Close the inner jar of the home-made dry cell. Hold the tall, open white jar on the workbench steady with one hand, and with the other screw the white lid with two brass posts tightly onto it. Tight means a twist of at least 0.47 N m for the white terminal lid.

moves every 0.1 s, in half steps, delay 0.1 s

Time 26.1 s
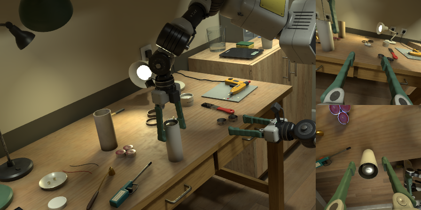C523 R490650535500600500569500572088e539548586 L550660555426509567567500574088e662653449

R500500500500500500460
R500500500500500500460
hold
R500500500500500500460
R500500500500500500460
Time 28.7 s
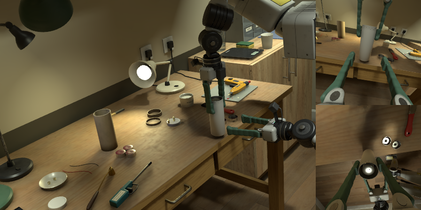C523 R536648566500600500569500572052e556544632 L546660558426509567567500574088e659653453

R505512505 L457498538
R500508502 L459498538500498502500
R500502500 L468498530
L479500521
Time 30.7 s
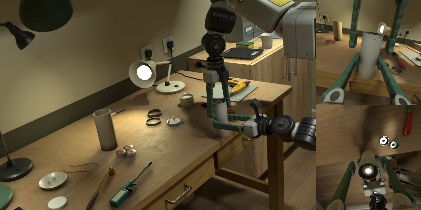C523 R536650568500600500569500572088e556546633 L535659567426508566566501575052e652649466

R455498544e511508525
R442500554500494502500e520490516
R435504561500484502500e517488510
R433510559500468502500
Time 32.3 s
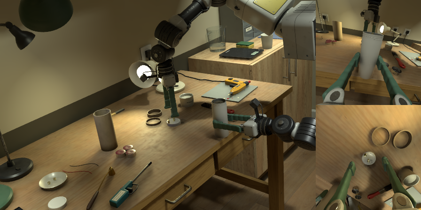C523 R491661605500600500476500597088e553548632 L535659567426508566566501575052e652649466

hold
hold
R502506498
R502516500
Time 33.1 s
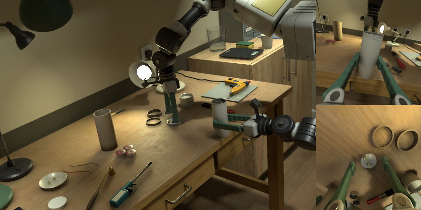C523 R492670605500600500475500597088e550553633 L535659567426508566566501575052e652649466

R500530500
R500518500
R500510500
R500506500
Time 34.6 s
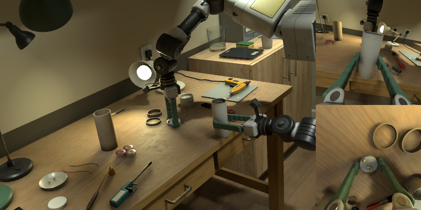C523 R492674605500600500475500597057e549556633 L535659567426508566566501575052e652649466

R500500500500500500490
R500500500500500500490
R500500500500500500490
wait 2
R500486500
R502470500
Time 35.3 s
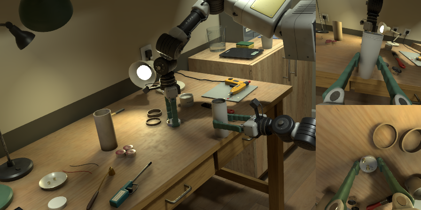C523 R492673605500600500475500597057e550555633 L535659567426508566566501575052e652649466

R507444495500492500500
R515424490500482498500
R526412481500466498500
R539412473500452500500
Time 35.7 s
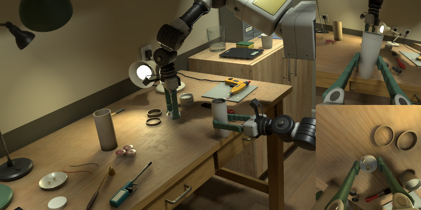C523 R494660603500600500466500594057e556544632 L535659568426508566566501575052e652649466

R546416468500442500500
R550424465500438498500
R550438463502436498500
R550452463500436498500e535464493
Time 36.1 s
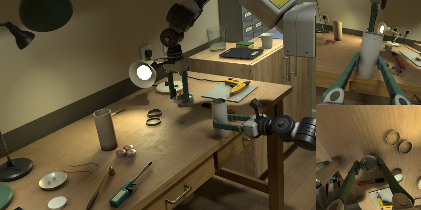C523 R506640595499600500424499565057e566530629 L535659568426508566566501575052e652649466

R552464463500436498500e528486511
R550472465500436498500e517502520
R550480463500436498500e512500515
R550486463500436498500e506506515
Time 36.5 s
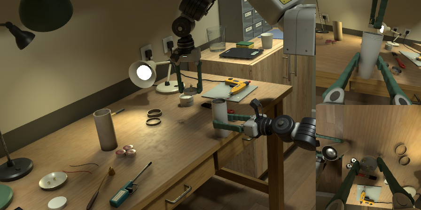C523 R517634587499600500402499521057e572528633 L535659567426508566566501575052e652649466

R550490463500436498500e506504511
R548494466500438498500
R541498471500448498500
R529500478500462498500e499504506
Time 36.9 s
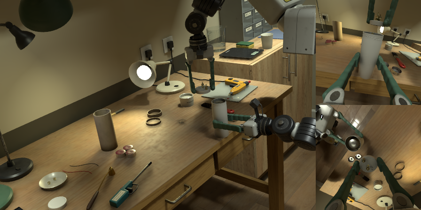C523 R527632581500600500402500479057e573527633 L535659567426508566566501575052e652649466

R519500488498476498500e492516513
R507500493498488500500e491514511
R504500498500496500500e495508505
hold
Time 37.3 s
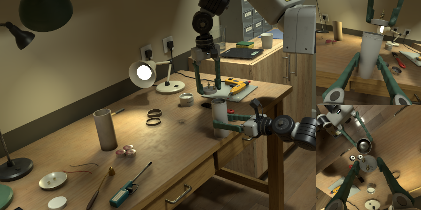C523 R530632578500600500407500463057e572530635 L535659567425508566566501575052e652649466

hold
hold
R501502496
R505504491
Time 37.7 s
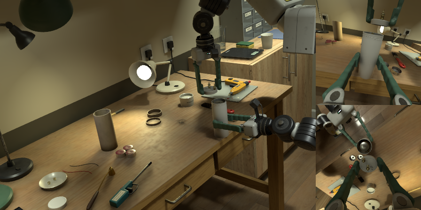C523 R531632578500600500407500464057e572530635 L535659567426508566566501575052e652649466

R510504483
R513506474
R514508470
R514510470
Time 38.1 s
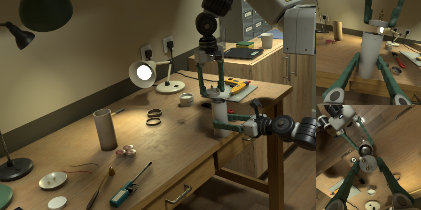C523 R533634573500600500407500464057e570530632 L535659567425508566566501575052e652649466

R514510472
R515508474
R512504480
R506504487
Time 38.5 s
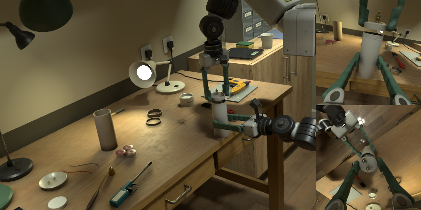C523 R536636567500600500407500464057e567529629 L535659567426508566566501575052e652649466

R501508494
R500512498
R500512500
R500512502
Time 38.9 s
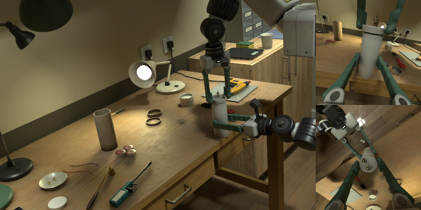C523 R536638566500600500407500464057e566530628 L535659567425508566566501575052e652649466

R500512502
R500512500500502500500
R500508500500516500500
R500504500500530500500
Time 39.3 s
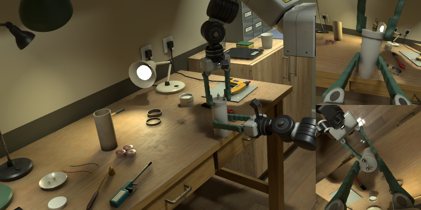C523 R537639566500600500405500468057e565531628 L535659568426508566567501575052e652649466

R498504502500536500500
R498504502500534500500
R500504502500522500500
hold
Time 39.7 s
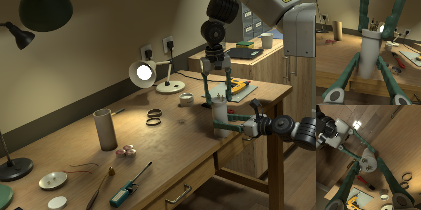C523 R537639566500600500400500490057e565532629 L535659568426508566567501575052e652649466

hold
R500504500500524500500
R500504500500550500500
R500504502500572500500e487520512
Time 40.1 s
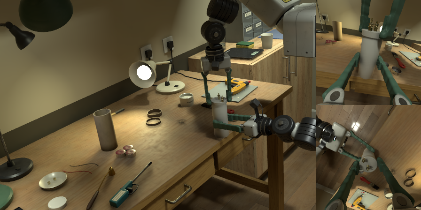C523 R537640566500600500400500509057e564532629 L535659568426508566567501575052e652649466

R500504502500588500500
R500504502500594500500
R500504500500594500500
R500504500500594500500
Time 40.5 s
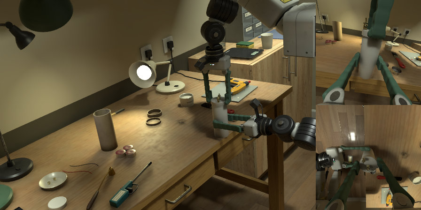C523 R536640566500600500428500570057e562535631 L536659568426508566567501575052e652649466

R500504502500594500500
R502504502500594500500
R502504500500594500500
R502504500500594500500
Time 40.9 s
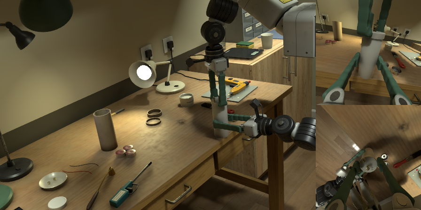C523 R536640566500600500492500600057e561537631 L536659567426508566567501575052e652649466

R502504500500594500500
R502504500500594500500
R500504500498594498500
R500504500498594498500
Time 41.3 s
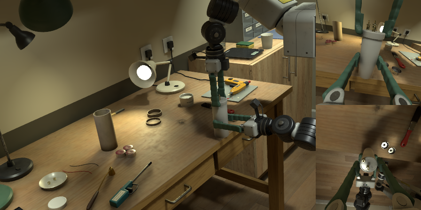C523 R536640567500600500559500581057e560539632 L536659567426508566567500575053e652649466

R502504500500594500500
R502504498500594500500
R500504498500594500500 L500500500
R500504498500594500500
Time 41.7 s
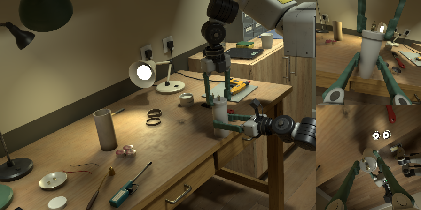C523 R537640567500600501597500523057e559540633 L536659567426508566566500575053e652649466

R500504498498596500500
R500504498498596500500
R500504498500594500500
R498504498500594500500
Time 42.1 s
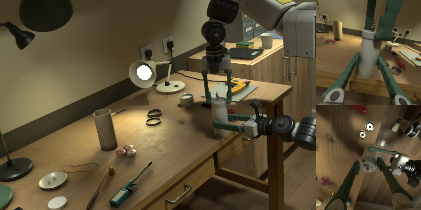C523 R537640566500600500588500453057e558542633 L536659567426508566566500575053e652649466

R498504498500592500500
R498504500498578500500e506494497
R498504500498560500500
R498504498500534500500
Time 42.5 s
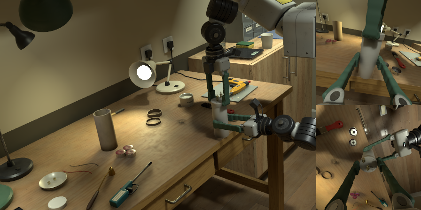C523 R537640566500600500548500412057e559541633 L535659567426509566566500575052e652649466

R498504498500512500500
L500500500500500500500
hold
R498504498500500500523
hold
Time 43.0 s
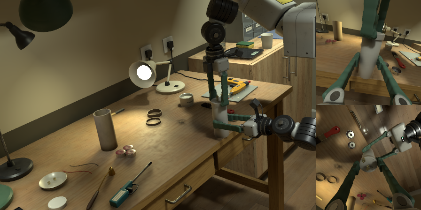C523 R537640566500600500543500410057e559541633 L535659567426509566567500575052e652649466

hold
hold
L500500500
hold
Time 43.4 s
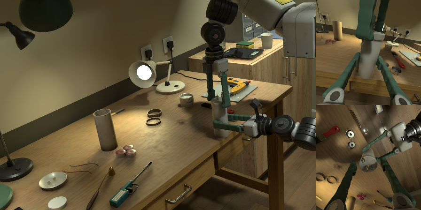C523 R537641566500600500543500410080e559541633 L536659567426508566567500575052e652649466

R500500500500498500500
R500500500500482500500
R500500500500462500500
R500500500500438500500e515472490
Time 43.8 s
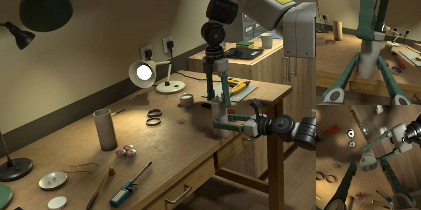C523 R537641566500600500552500415080e559541633 L536659567426509566566500575052e652649466

R500500500500418500500
R502500500500408500500
R500502500500406500500
R500502502500408500500e507490495
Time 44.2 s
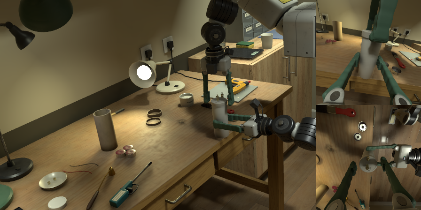C523 R537641566500600500592500462080e561537631 L536659567426509566566500575052e652649466

R500500500500412500500
R500500500500412500500e500502502
R500500500500410500500
R500502500500408500500
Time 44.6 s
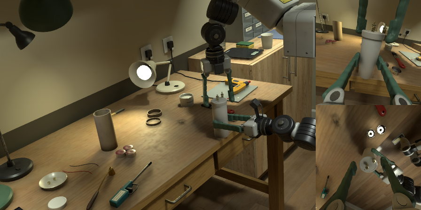C523 R537641566500600500596500529080e562536631 L536659567426509566566500575052e652649466

R500500500500408500500
R500500500500408500500
R500500500500408500500
R500502500500408500500
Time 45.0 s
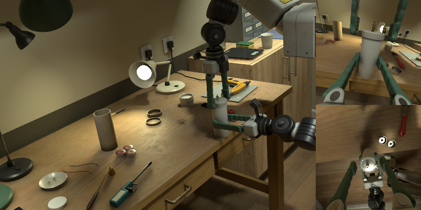C523 R537641566500600500554500584080e563535630 L536659567426509566566500575052e652649466

R500502500500410500500
R500500500500410500500
R500500500500408500500
R500500500500406500500
